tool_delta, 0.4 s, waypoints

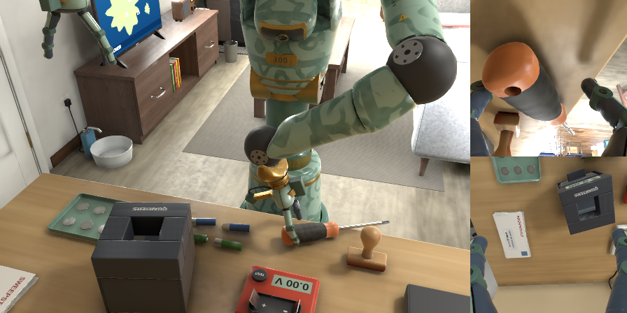R -215 206 572, 0 100 0, 95 0 -30, 83, tips 0 -50 96, 0 49 97. L 95 537 589, 34 94 -6, 19 0 98, 52, tips 0 28 96, 0 -34 96. Camera 556, -2 55 84, 100 3 0

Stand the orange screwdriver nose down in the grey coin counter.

R500501500500500500500 L487500506496500490495t500500500i500506500
